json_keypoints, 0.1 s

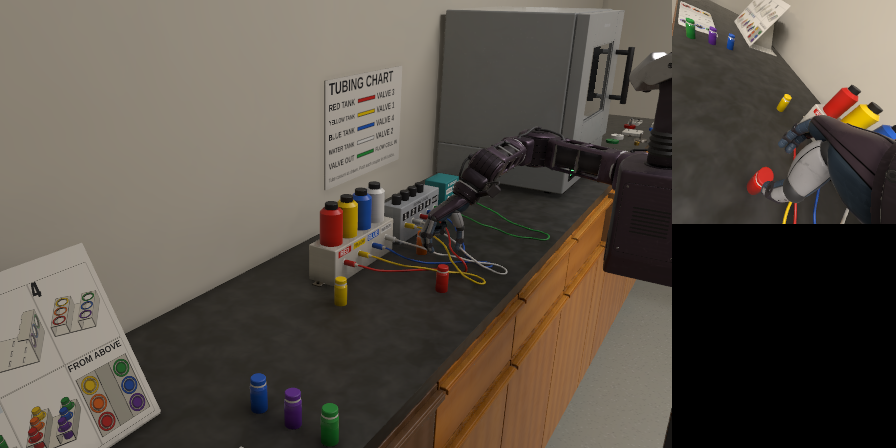R 443 120 108, -13 15 -98, 77 64 0, 47, tips 13 9 104, 20 69 106, 5 69 106, -9 34 56, -18 32 50. Base. Camera -94 1351 653, 52 -78 -35, -83 -56 1
{"arm": {"points": [457.8, 102.4, 226.0, 416.9, 98.8, 108.4, 468.3, 141.6, 108.2], "thumb": [13.2, 9.5, 104.3], "index": [19.7, 68.7, 105.6], "middle": [5.4, 69.1, 105.5], "ring": [-8.6, 33.7, 55.9], "little": [-18.1, 32.5, 50.1]}, "base": [0.0, 0.0, 0.000]}

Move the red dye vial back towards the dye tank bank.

{"arm": {"points": [456.8, 101.5, 232.3, 415.1, 97.3, 114.7, 468.0, 141.4, 114.5], "thumb": [12.6, 6.5, 104.3], "index": [19.7, 71.7, 105.6], "middle": [5.4, 72.2, 105.5], "ring": [-8.7, 33.8, 55.9], "little": [-17.9, 32.5, 50.2]}, "base": [-0.1, 0.2, 0.000]}
